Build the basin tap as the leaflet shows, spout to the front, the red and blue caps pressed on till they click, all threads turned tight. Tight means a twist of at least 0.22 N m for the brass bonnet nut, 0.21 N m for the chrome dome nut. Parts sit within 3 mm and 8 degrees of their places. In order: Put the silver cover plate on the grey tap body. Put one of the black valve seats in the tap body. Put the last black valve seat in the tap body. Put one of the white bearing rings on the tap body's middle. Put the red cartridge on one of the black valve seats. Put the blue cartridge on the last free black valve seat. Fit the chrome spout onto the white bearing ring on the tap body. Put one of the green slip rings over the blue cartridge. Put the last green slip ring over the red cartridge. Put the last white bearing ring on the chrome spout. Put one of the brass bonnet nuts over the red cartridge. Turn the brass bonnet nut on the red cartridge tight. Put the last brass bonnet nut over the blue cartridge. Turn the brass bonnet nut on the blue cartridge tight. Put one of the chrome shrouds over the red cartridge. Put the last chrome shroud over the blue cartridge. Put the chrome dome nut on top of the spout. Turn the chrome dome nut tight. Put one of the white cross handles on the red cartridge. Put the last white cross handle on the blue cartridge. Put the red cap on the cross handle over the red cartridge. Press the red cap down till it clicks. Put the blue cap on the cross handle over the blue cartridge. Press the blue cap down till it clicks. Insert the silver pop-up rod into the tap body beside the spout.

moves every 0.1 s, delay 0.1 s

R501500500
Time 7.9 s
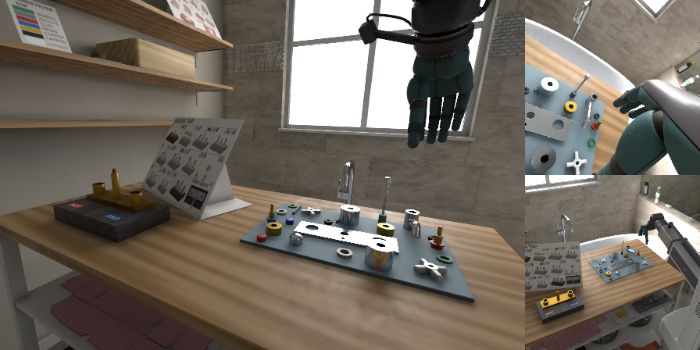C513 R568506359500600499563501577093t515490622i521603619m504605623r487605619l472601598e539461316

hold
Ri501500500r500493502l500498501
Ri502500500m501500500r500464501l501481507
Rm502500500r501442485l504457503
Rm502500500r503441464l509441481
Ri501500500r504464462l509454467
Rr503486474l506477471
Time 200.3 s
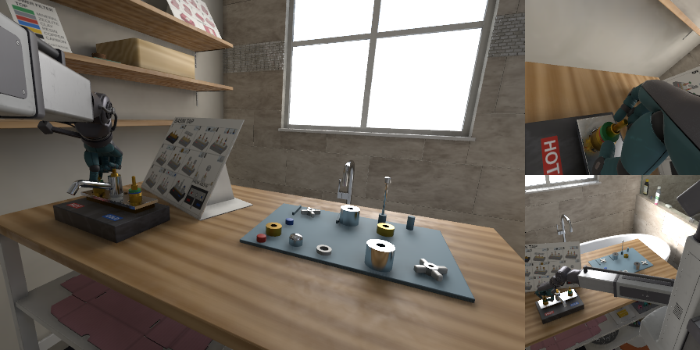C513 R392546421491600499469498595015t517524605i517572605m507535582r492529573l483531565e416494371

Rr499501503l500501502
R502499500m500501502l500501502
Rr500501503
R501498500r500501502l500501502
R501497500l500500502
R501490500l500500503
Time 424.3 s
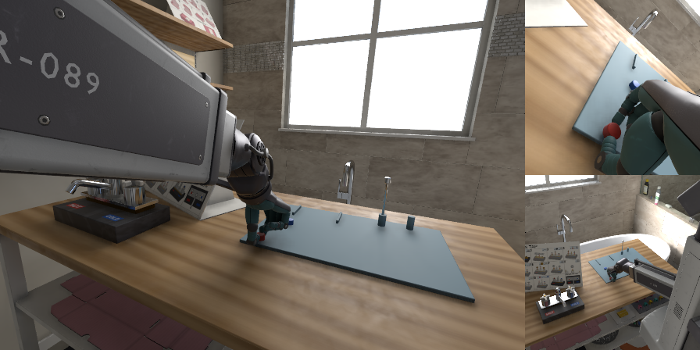C513 R503565381499600499551501586003t518531604i519562605m507534582r492530574l482531566e485507332

R476471508500496500500m500499496r500499496l501500497
R468466512500495500500
R464463513500494500500m500500497r500500497l501500498
R463463513500494500500
R463465513500495501500
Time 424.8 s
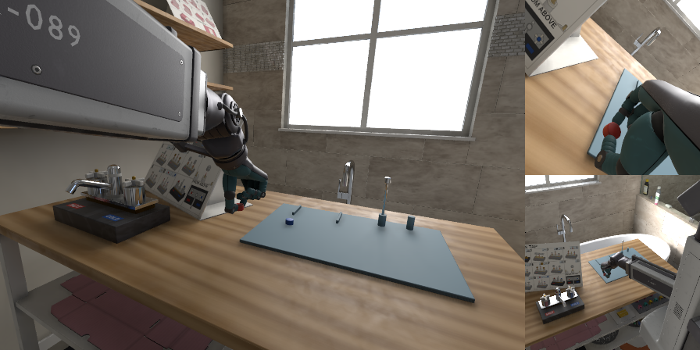C513 R487546387500600500543500590001t518531604i518563605m507532576r492529569l483531560e472491336

R462466513500495501500i501495497m500500498r499500498
R459471514500494501500
R456478516500494501500
R453486517500494501500
R452493517500494500500
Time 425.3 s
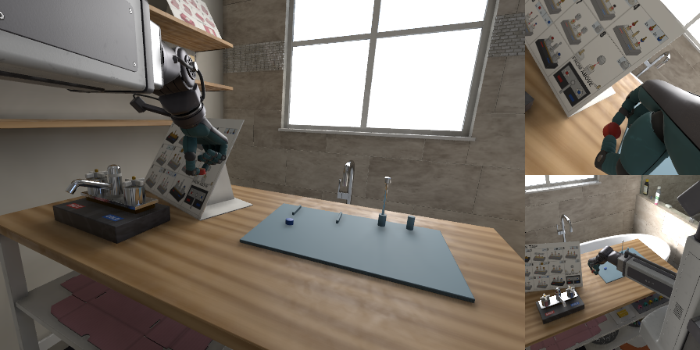C513 R466531394500600499535501594001t518531604i518563605m507533574r492529568l483531560e459481342

R451497517500494501500
R450499517501494501500
R451500517501495501500
R451500517500495501500
R451499517500494501500
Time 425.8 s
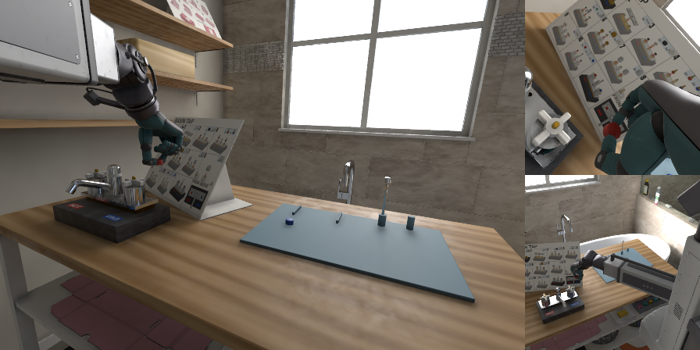C513 R436530405500600500524500597001t518531604i518563605m507533574r492529568l483531560e435479353

R450499517500494501500
R451500517500495501500
R451500517500494500500
R451502517501494500500
R452505517501495501500
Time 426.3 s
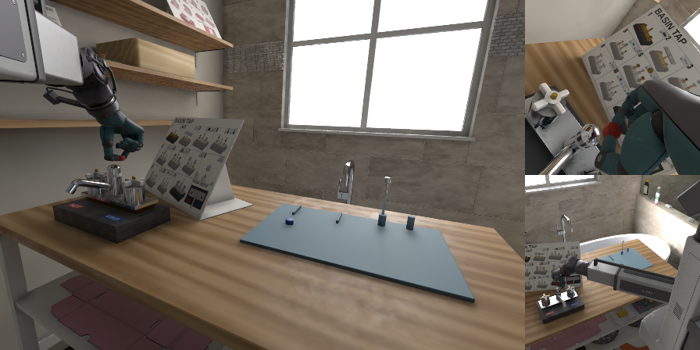C513 R411530414500600499514501599001t518531604i518563605m507533574r492529568l483531560e418479361

R462511513500496501500
R474515509500497501500
R487511505
hold
Rt499502498i501495498r500501498
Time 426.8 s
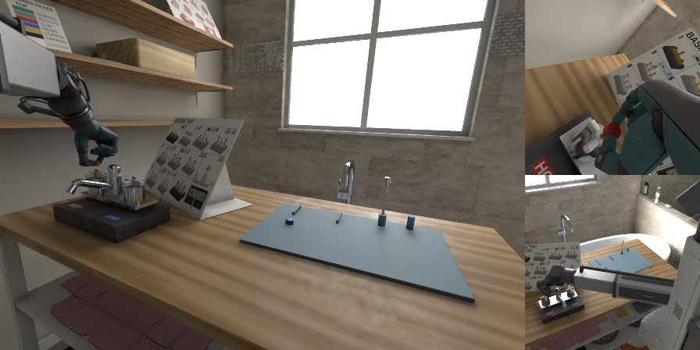C513 R392535420500600500508500600001t518531604i518563605m507533574r492529568l483531560e404484368

hold
hold
hold
hold
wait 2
R502502501498500501500
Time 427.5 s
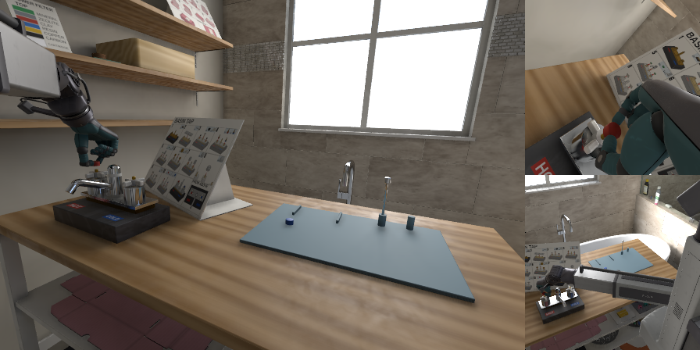C513 R393535420500600500508500600001t518532604i518563605m507533574r492529567l483531559e404484368

R502505501497500502500
R502506501498500502500
R502506500499500502500
R502505500
R502504501
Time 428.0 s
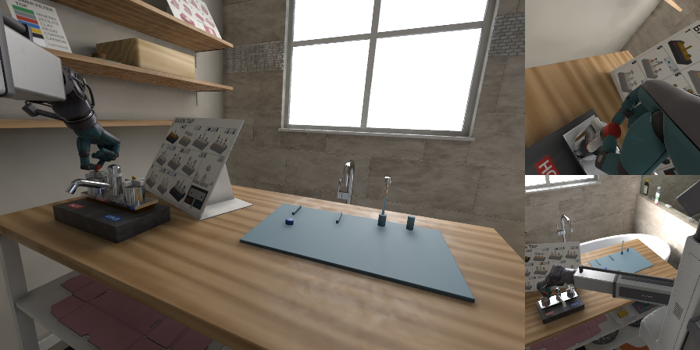C513 R393538420497600497508504600001t518532604i518563605m507533574r492529567l483531559e405486370

R502503501
R501501500
hold
hold
Ri500496499
Rt500501500i500499500r500500499
